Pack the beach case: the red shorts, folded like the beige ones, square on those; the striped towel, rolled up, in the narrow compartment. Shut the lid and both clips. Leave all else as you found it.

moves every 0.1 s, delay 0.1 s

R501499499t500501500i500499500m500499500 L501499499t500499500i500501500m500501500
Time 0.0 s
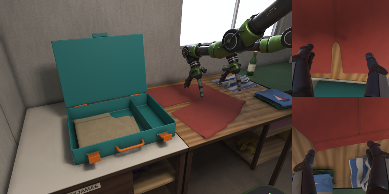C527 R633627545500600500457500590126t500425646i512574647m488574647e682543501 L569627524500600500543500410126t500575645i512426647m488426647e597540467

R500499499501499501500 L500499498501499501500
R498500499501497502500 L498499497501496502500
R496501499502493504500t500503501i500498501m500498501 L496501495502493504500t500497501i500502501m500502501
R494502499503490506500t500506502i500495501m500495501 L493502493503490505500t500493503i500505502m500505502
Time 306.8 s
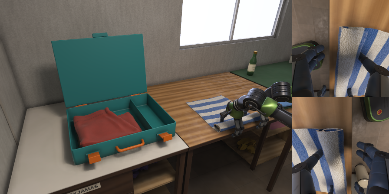C527 R640649472495599512539513409082t500449645i512549647m488549647e735608447 L601649456495599512461487591079t500549645i512452647m488453646e680618388

R502502498 L502502498505500502500t500496500i500503500m500503500
R502501499502500501500i500499500 L502500499t500498500i500501500m500501500
Rt500502500 L501500499502500501500m500501500
R502500499502500501500t500504500i500497500m500497500 Lt500498500i500501500m500501500
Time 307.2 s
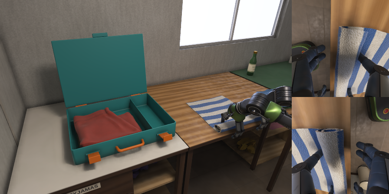C527 R640650472492598517539519410081t500450645i512547647m488548647e737609446 L602650455493598518461481590075t500547645i512454647m488455646e684620385

Rt500506500i500495500m500495500 L502500499501500501500
Ri500495500 L502499499501500501500t500496500i500503500m500504500
R501500499501500501500t500506500i500495500m500495500 L502499499502500501500t500498500i500501500m500501500
R501500499502500501500t500502500i500499500m500499500 Lt500498500i500501500m500501500
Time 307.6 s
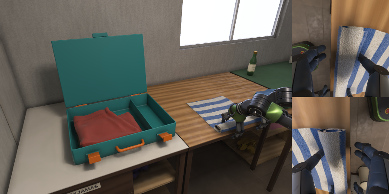C527 R641650472492598519539521410072t500454645i512543647m488544647e738609445 L602650455492598520462479590072t500545645i512456647m488457646e685620384

Rt500502500i500499500m500499500 L501500499502500501500t500494500i500505500m500505500
R502500499t500504501i500497500m500497500
R502500499501500501500t500502501i500499500m500499500 L501500499502500501500t500495500i500505500m500505500
R502500499502500501500t500502500i500499500 Lt500499500i500501500m500501500
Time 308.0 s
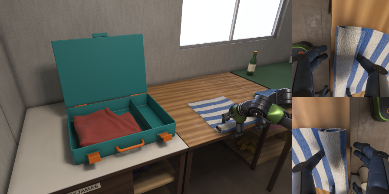C527 R641650471491597521539523411068t500456646i512540647m488541647e739610445 L602650454491597522462476589063t500541645i512460647m488461646e686620383

Rt500505500i500496500m500495500 L502499499501500501500t500498500i500501500m500501500
R502500499 L502499499501500501500t500497500i500503500m500503500
R502500498501500501500t500505500i500495500m500495500 L502499499502500501500t500499500i500501500m500501500
R502500498502500501500t500505500m500496500 L501499499t500499500i500501500m500501500
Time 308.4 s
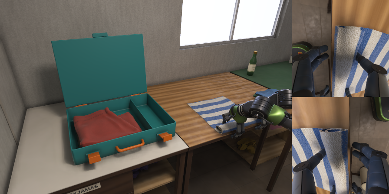C527 R641650471490597523538525411062t500458646i512537647m488537647e739610444 L602650454490597524462474589060t500539645i512462647m488463646e687620382

R502500498t500505500i500496500m500496500 L501499498502500501500t500495500i500505500m500504500
R502500498502500501500t500505500 L502499498
Rt500505500i500497500m500497500 L502499498502500501500t500495500i500505500m500505500
R502500498502500501500t500505500 L502499498t500499500i500501500m500501500
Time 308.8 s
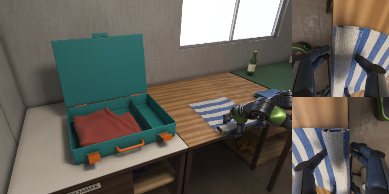C527 R641650470489596526538528412054t500462646i512533647m488533647e740611444 L602650454489596526462472588052t500536645i512466647m488467647e688621381

Rt500505500i500497500m500497500 Lt500499500i500501500m500501500
R502500497t500505500 L502500498501500501500t500497500i500504500m500503500
R502499497501500501500t500505500i500496500m500496500 L502499498502500501500t500499500i500501500m500501500
R502499497502500501500t500506500 L502499497t500499500i500501500m500501500
